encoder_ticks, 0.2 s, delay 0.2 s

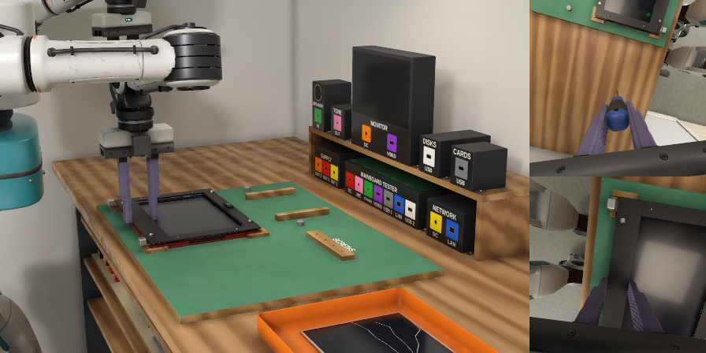R joints 91 12 -102 115 -94 78 8, 309 6 36, 0 0 -100, 100 9 0, 38. L joints 102 79 -77 121 -75 110 -17, 339 356 224, 0 0 -100, -88 -47 0, 31. Torso joints 330. Base. Camera 112 -1463 489, 28 93 -25, 96 -29 -2
3082,2182,883,3354,973,2939,2139,38,3209,2941,1171,3420,1200,3298,1859,31,330,0,0,2048

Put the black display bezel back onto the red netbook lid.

3079,2179,881,3350,970,2938,2139,50,3209,2941,1171,3419,1200,3298,1859,0,330,0,0,2048
